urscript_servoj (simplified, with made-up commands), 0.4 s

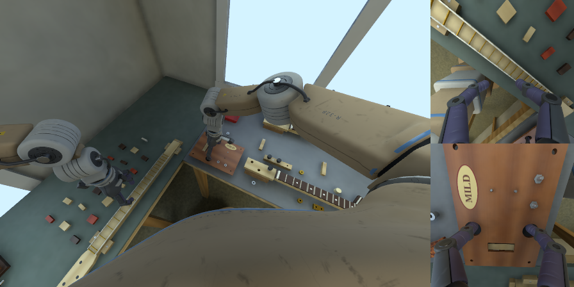R joints 76 -5 -116 48 -62 5 9, 432 -103 24, 0 0 -100, -75 66 0, 87, tips 0 -52 146, 0 51 147. L joints 89 37 -114 120 -68 -13 -9, 296 252 102, 0 0 -100, 100 0 0, 47, tips 0 32 146, 0 -32 146. Torso joints 649. Base. Head -14 57. Camera 84 -16 645, 52 -13 -84, -25 -97 0
right: servoj([1.3288, -0.0900, -2.0259, 0.8377, -1.0838, 0.0890, 0.1540])
right: rq_move(79)
right: set_thumb([0.000, -0.052, 0.146])
right: set_index([0.000, 0.051, 0.147])
left: servoj([1.5495, 0.6424, -1.9981, 2.0995, -1.1894, -0.2351, -0.1561])
left: rq_move(160)
left: set_thumb([0.000, 0.032, 0.146])
left: set_index([0.000, -0.032, 0.146])
set_torso([0.649])
set_base([0.000, 0.000, 0.0000])
set_head([-0.2500, 1.0001])

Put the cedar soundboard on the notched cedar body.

right: servoj([1.3191, -0.0961, -2.0333, 0.8177, -1.0753, 0.0931, 0.1453])
right: rq_move(82)
right: set_thumb([0.000, -0.048, 0.146])
right: set_index([0.000, 0.049, 0.147])
left: rq_move(159)
left: set_thumb([0.000, 0.032, 0.145])
set_base([0.000, 0.000, 0.0001])
set_head([-0.2489, 0.9997])
